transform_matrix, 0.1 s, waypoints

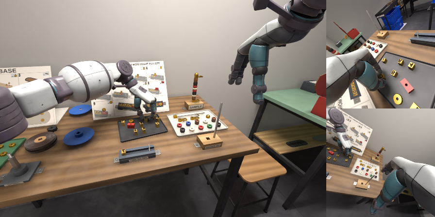R 659 -217 283, 0 0 -100, 100 0 0, 119, tips 21 -14 152, 30 130 154, 6 130 155. L 892 106 33, 0 1 -100, 16 99 1, 10, tips 22 -37 153, 23 -80 155, 9 -54 93. Camera 267 3 423, 88 2 -48, 3 -100 0
right matrix: 0.000 1.000 0.001 0.659 1.000 0.000 0.000 -0.217 0.000 0.001 -1.000 0.283; gripper: 0.119; thumb: 0.021 -0.014 0.152; index: 0.030 0.130 0.154; middle: 0.006 0.130 0.155
left matrix: -0.987 0.158 0.003 0.892 0.158 0.987 0.006 0.106 -0.002 0.006 -1.000 0.033; gripper: 0.010; thumb: 0.022 -0.037 0.153; index: 0.023 -0.080 0.155; middle: 0.009 -0.054 0.093

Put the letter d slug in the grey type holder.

right matrix: -0.001 1.000 0.001 0.658 1.000 0.001 0.001 -0.217 0.001 0.001 -1.000 0.283
left matrix: -0.987 0.158 0.004 0.892 0.158 0.987 0.006 0.106 -0.003 0.007 -1.000 0.033; gripper: 0.004; thumb: 0.022 -0.041 0.153; index: 0.024 -0.076 0.155
